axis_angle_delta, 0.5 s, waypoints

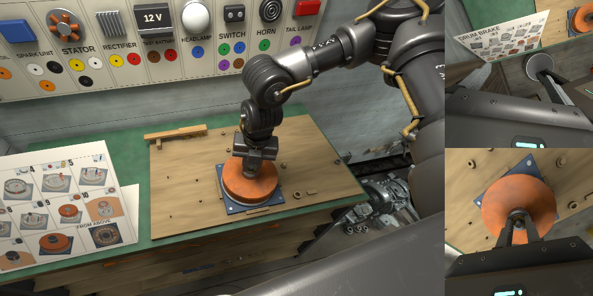R 437 -215 110, 0 0 -100, -44 -90 0, 26. L 372 342 496, 16 -15 -97, -55 -84 4, 110. Base. Head -18 50. Camera 123 -24 632, 61 -20 -77, -31 -95 0

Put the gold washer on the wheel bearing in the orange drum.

right position: 0.0 0.0 -0.1; rotation: -0.83 0.30 -0.47 0.1; gripper: 4.1
left position: 0.0 0.0 0.0
base: 0.0 0.0 0.0
